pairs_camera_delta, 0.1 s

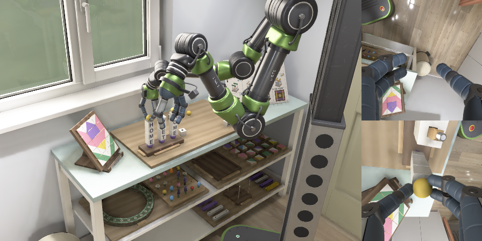R -146 -20 1779, -4 94 33, 81 23 -55, 20, tips 0 -19 145, 12 17 146, -12 18 146. L -35 2 1164, -10 88 47, -61 32 -72, 43, tips 0 30 146, 12 -30 146, -12 -29 146. Base. Camera 1075, 3 -87 -49

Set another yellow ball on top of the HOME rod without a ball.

R: position x=-2 y=+0 z=-2 rotation rx=+2.3 ry=-0.2 rz=-3.0 grip=+4 thumb thumb_x=+0 thumb_y=-3 thumb_z=+0 index index_x=+0 index_y=+3 index_z=+0 middle middle_x=+0 middle_y=+3 middle_z=+0 | L: position x=+0 y=+0 z=+0 rotation rx=+0.0 ry=+0.0 rz=+0.0 grip=+1 thumb thumb_x=+0 thumb_y=+0 thumb_z=+0 index index_x=+0 index_y=+0 index_z=+0 middle middle_x=+0 middle_y=+1 middle_z=+0 | base forward=+0 left=+0 turn_left=+0.0
